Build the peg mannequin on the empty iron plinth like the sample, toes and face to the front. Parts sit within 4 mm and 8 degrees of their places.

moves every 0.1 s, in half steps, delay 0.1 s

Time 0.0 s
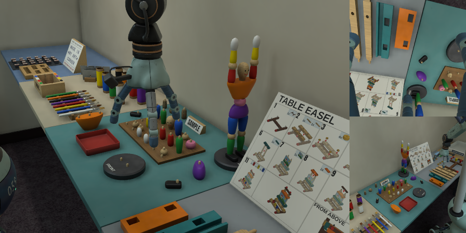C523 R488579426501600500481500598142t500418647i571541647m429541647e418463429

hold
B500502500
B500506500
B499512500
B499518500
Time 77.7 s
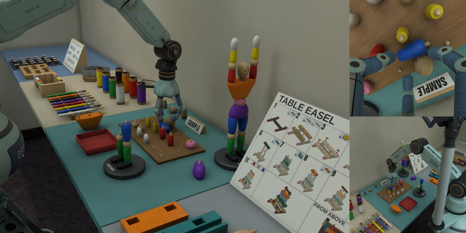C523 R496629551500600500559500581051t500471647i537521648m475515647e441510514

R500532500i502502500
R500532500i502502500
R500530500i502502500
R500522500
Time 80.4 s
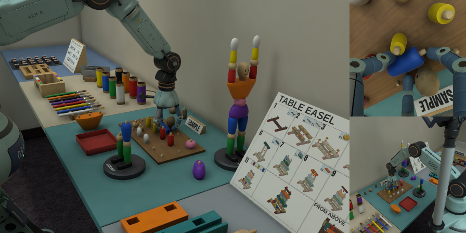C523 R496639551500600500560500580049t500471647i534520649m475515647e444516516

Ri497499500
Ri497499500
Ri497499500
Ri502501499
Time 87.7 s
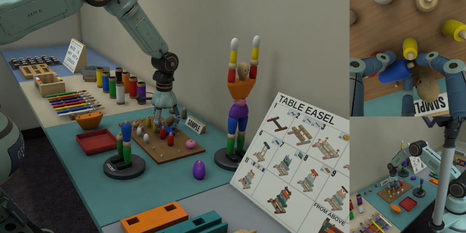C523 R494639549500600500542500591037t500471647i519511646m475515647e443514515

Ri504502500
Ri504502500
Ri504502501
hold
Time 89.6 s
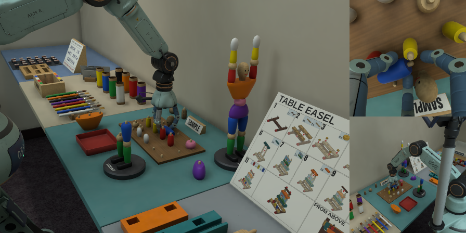C523 R494639549500600500538500592039t500475649i526515647m477514648e443514516

Rt500503500
Rm501498500
hold
R500498500
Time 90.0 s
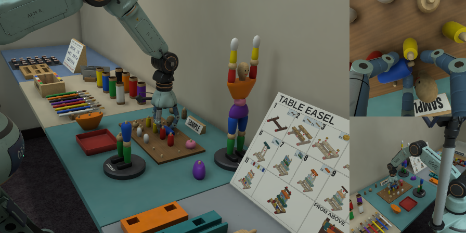C523 R494639549500600500539500592037t500477649i526515647m477514649e443514516

R500488500m502498500
R500476500t500501500
R501464496
R503454490
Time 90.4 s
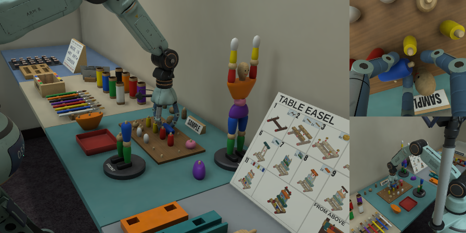C523 R494635549500600500538500592037t500477650i526515647m477513649e442512515

R509444471500508500500
R512442449500518500500
R516446428500530500500
R519454414500540500500
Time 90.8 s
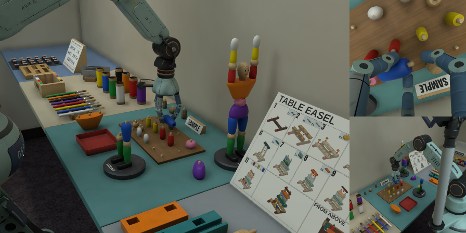C523 R496623541500600500547500588037t500476650i526515647m477513649e440503510

R519462405499550502500
R519468405499554502500
R520472403498558499500
R518476403498558499500
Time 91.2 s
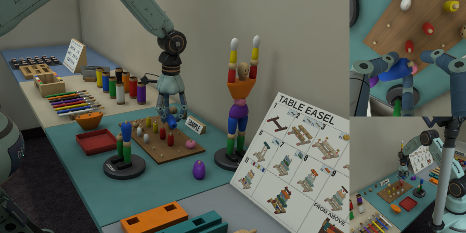C523 R500615521500600501576500565037t500476650i526515647m477513649e440495498

R518480401498558499500
R519488399499556502500
R518500401499550502500
R518514407498540499500
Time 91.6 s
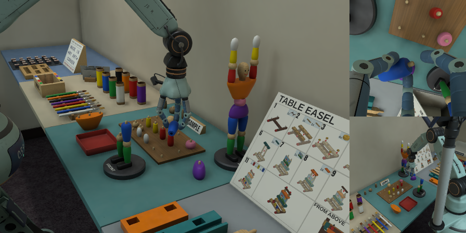C523 R504612499499600501596500527037t500476650i526515647m477513649e440491487

R515530425498528499500
R512542447498518499500
R506542473
R503530490
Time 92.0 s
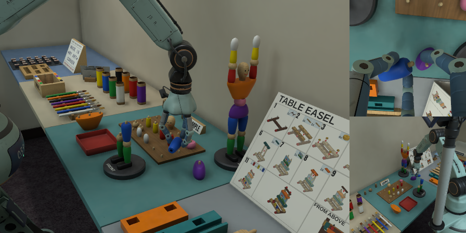C523 R507619484500600500600500508037t500476650i526515647m477513649e444495479

R501516498
hold
hold
hold
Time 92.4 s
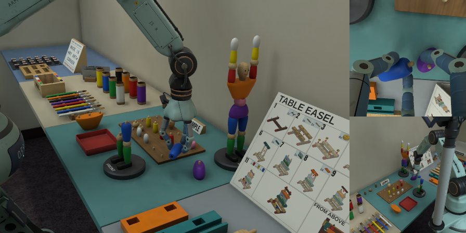C523 R507622484500600500600500508037t500476650i526515647m477513649e446497479

R498500499514500494500
R496498499529500488500
R495498494534500485500
R498498493534500484500
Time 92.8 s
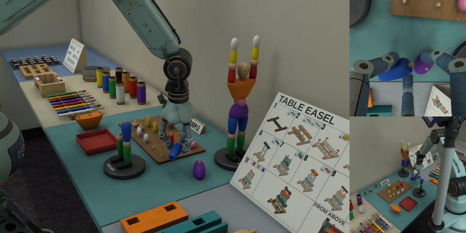C523 R507622484506599513599493508037t500476650i526515647m477513649e445495476

R497500495534500484500
R497498495534500485500
R497500495534500485500
R500500494534500484500
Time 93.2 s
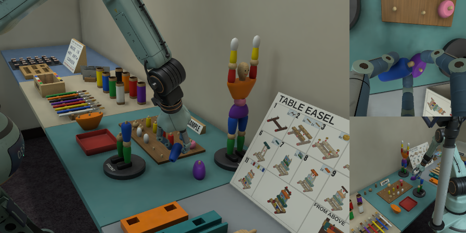C523 R506621483517592536598481504037t500476650i526515647m477513649e444494468

R500500494533500483500
R499500496533500483500
R499502496534500484500
R498504493534500484500
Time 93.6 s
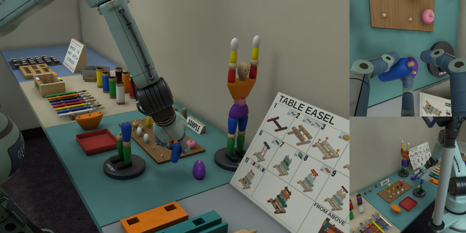C523 R506621482527578557595468498037t500476650i526515647m477513649e446497460

R498510493534500485500
R497518495534500485500
R497524495533500483500
R498524493533500483500
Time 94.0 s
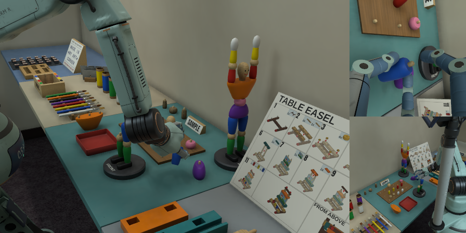C523 R506624482535557574591459489037t500476650i526515647m477513649e450507451

R498524493534500485500
R498524493534500485500
R497524495532502485500
R497524495530502484500
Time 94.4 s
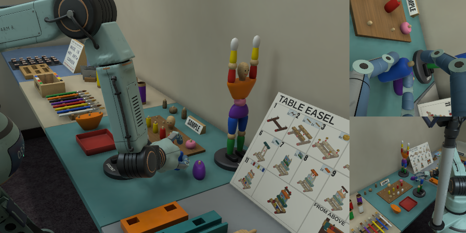C523 R505628480540533585585453478037t500476650i526515647m477513649e454523443

R499516497519500491500
hold
hold
R498506499
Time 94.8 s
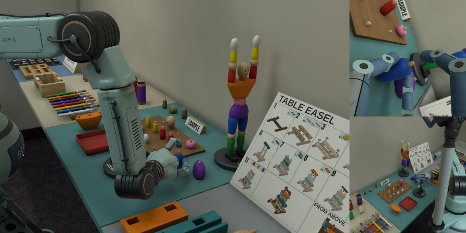C523 R505630480542521588583451472037t500476650i526515647m477513649e456535440

R500512500
R500512500
R500508500
R499504497
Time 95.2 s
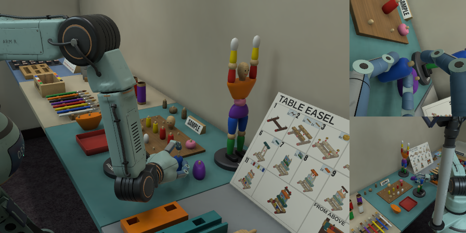C523 R505632480542521588583451472037t500476650i526515647m477513649e456536439

R497502495
R497500495
R497500495
R497500495
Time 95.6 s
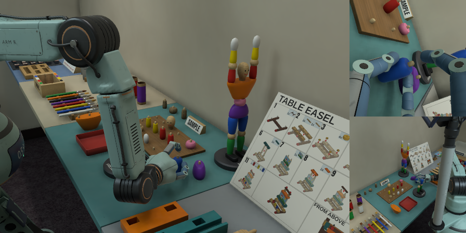C523 R505633479542521588583451472037t500476650i526515647m477513649e456537439

R497500495
hold
R499500497
hold
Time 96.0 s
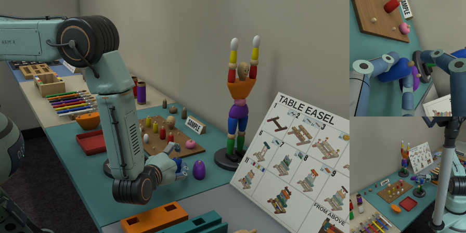C523 R504633478542521588583451472037t500476650i526515647m477513649e455537438

hold
hold
R499500497
R498502493
R496502492
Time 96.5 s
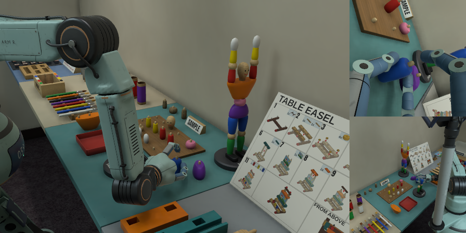C523 R504633478542521588583451473037t500476650i526515647m477513649e455537438

R498500493
R497500495
hold
hold
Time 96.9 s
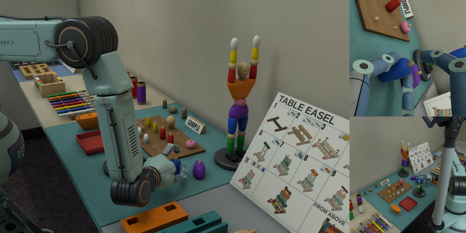C523 R503633477542521588583451472037t500476650i526515647m477513649e455537437

R501500498
hold
hold
hold
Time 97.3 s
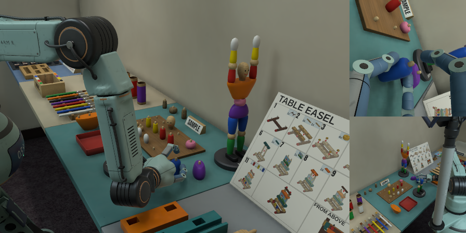C523 R503633476542521588583451472037t500476650i526515647m477513649e455537437

R498500499
R497500497
R497500495
R498502493
R497502495
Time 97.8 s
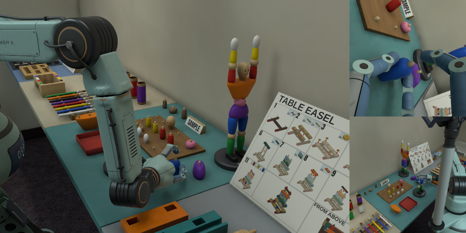C523 R503633476542521588583451472037t500476650i526515647m477513649e455537436

R497500495
R499500497
hold
hold
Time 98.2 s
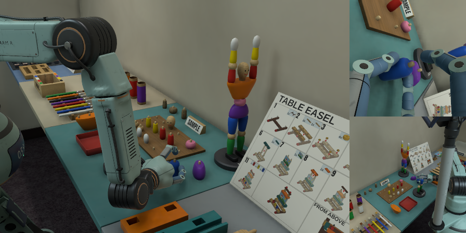C523 R502633475542521588583451472037t500476650i526515647m478513649e454537435

Rt500501500m501499500
Rt500499500m500499500
Rt500498500i502501500m498501500
Rt500495500i504502500m496502500
Rt500487498i509505500m491505498
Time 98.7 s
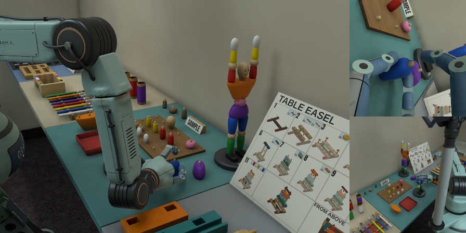C523 R502633475542521588583451472038t500475650i526515647m477514650e454537435

Rt500491498i506503500m494503498
Rt500496498i501501500m498501498
Rt500502499i495497500m501499499
Rt500503499
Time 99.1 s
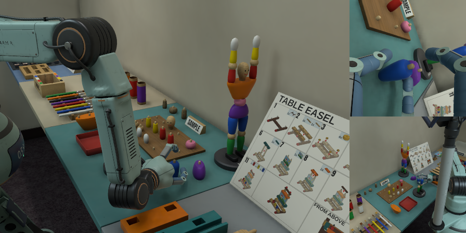C523 R502633475542521588583451472055t500466648i533519647m471517648e454537435

Rt500502499
hold
hold
R493494487
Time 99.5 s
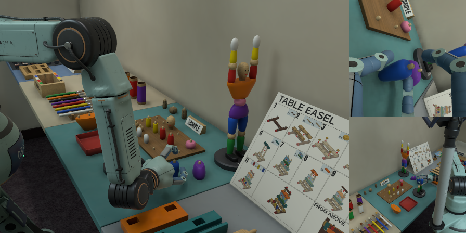C523 R502633475542521588583451472048t500468647i528516647m472516647e454537435

R487486473i499500500
R485482468
R486482471
R494476486488500505500
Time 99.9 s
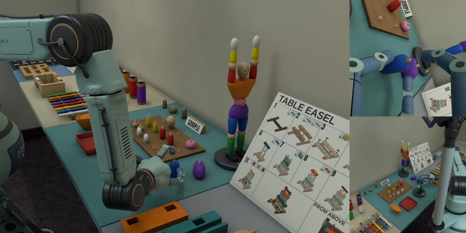C523 R500631469542521588583451472047t500468647i527516647m472516647e453535432

R500470500478500510500
R503468509473500513500
R504470508471500514500
R504468508471498514500
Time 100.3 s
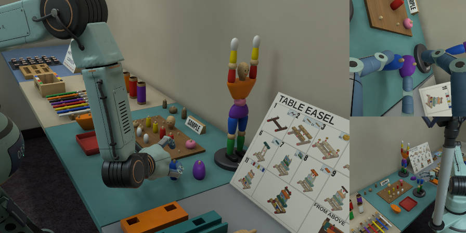C523 R500625469540538583586454479047t500468647i527516647m472516647e450522434

R503468509471498514500
R503468509471500514500
R503470509471500514500
R505482510471500514500
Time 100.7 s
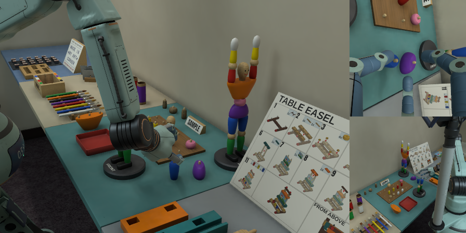C523 R500618470535559573591460489047t500468647i527516647m472516647e446505443

R507494513470498516500
R507500513470498516500
R507500513469500513500
R505500512469500513500
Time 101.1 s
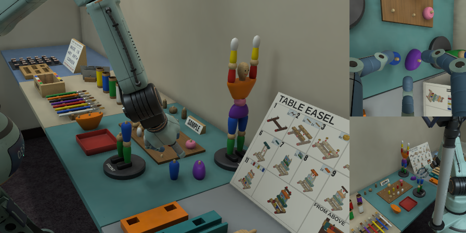C523 R501618472527577558595469498047t500468647i527516647m472516647e443495452

R504500514470500516500
R506500514470500516500
R507502513469500513500
R505502512469500513500
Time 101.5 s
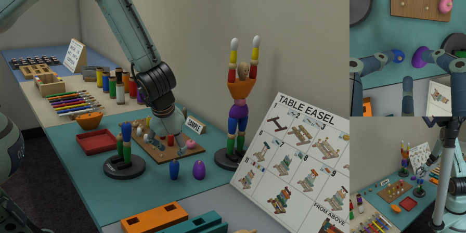C523 R502618475518591539598479504047t500468647i527516647m472516647e441491461

R505502512468500515500
R505502512468500515500
R505504510470500516500
R505504510470500516500
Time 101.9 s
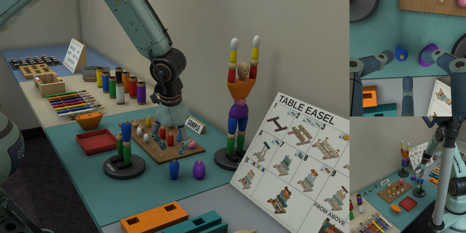C523 R503618477508598517599491508047t500468647i527516647m472516647e442491469

R505502510471500514500
R505502506479500506500
hold
hold
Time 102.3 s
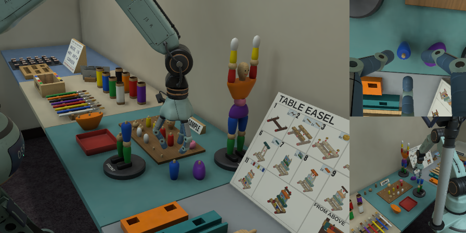C523 R504619478500600500600500508047t500468647i527516647m472516647e444494476

hold
R497482501t500496500i504502500m497502500
R494462505
R484448505
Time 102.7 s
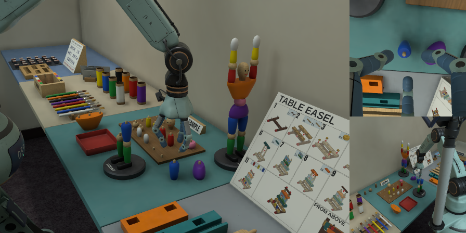C523 R504616478500600500600500508050t500467647i528516647m471517647e443493476

R473448506
R463472503
R463504497
R486532491
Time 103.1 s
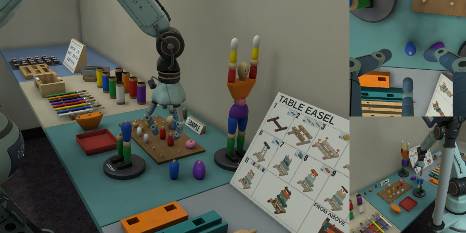C523 R498609479501600500600499508055t500464647i531518647m469518647e436485476

R513550485
R534558485
R539558489
R527544494
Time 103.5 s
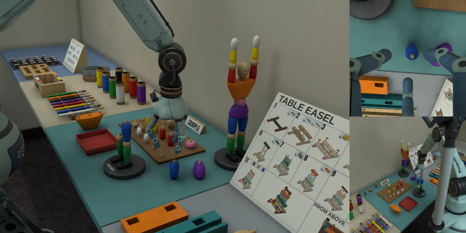C523 R501619476500600500600500508055t500464647i531518647m469518647e442490475

R511530497
R503514499
hold
hold
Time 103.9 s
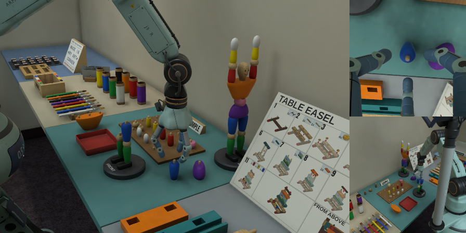C523 R504625476500600500600500508055t500464647i531518647m469518647e446497475

hold
R499514502t500506500i495497500m505497500
R499528502
R500536500t500506500i495497500m506496500
R500538500t500506500i495497500m506496500
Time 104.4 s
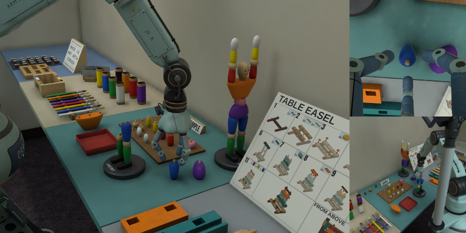C523 R504629476500600500600500508046t500470647i527516647m473516647e447499475

R498532499t500506500i495497500m506497500
R500522500t500506500i495497500m506497500
R500510500t500506500i495497500m506497500
Rt500505500i495497500m506496500
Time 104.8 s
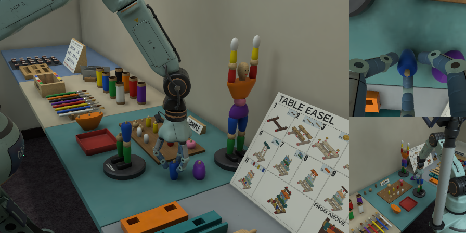C523 R503635476500600500600500508032t500476647i522512647m479512647e450503475

Rt500506499i495497499m506496499
R500500500t500501500i498499499m503498499
Rt500504498i494496497m507496496
Rt500508496i490494495m511494494
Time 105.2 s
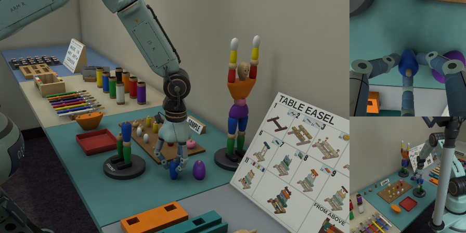C523 R503635476500600500600500508027t500479647i519511647m482511648e450503475

Rt500510495i487493494m512493493
hold
hold
R497478501t500508497
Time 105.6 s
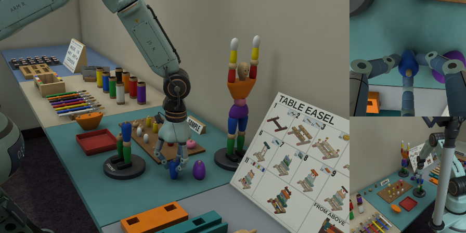C523 R503635476500600500600500508025t500480646i519511647m483510647e450503475

R493452508
R478424524499486502500
R462406541499470502500
R447398555500456500500
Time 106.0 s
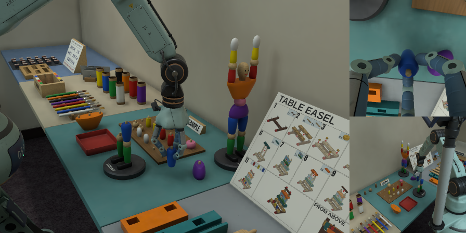C523 R500623479500600500599500515025t500480646i519510647m483510646e445496477

R433404561502444501500
R419410557501438503500
R410416547499436502500
R401436528499442502500
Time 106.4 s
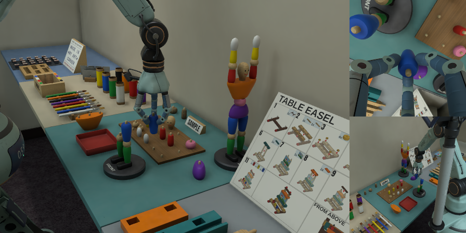C523 R485602492501600500584500554025t500480646i519510647m483510646e429478481

R398462510501452503500
R411500495501466503500
R432532491499478502500
R463540493
